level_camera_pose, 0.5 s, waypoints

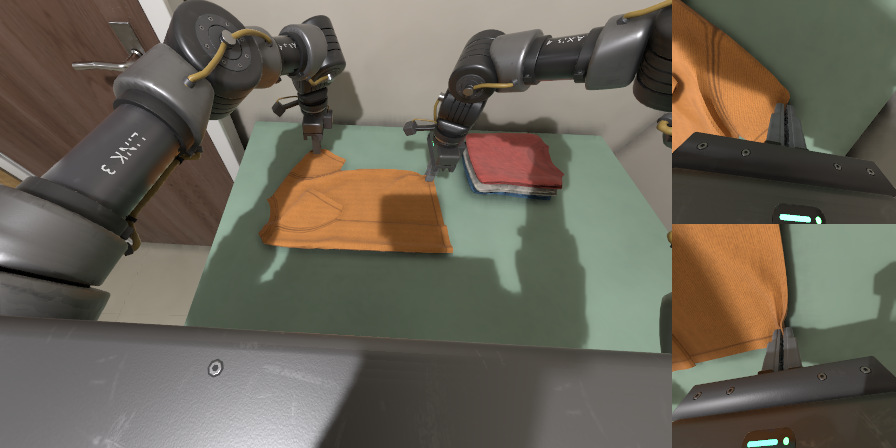R 249 511 457, 0 100 0, 5 0 100, 3. L -53 506 554, 0 100 -2, 5 2 100, 3. Base. Camera 528, 0 86 51, 100 0 0
R562628364500600500505500600003 L487627389500600498505502600003 B500500500

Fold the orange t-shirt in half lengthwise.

R562624364500600500505500600000 L486618387500600498505502600000
